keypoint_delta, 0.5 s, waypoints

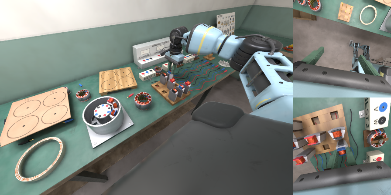R 162 366 569, -1 100 0, -56 -1 83, 24. L -438 28 -212, 0 100 0, 81 0 59, 110. Base. Head -36 48. Camera 462, 0 74 67, 100 0 0

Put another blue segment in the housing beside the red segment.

R500473500487500520513500480 L500500500 B500500500
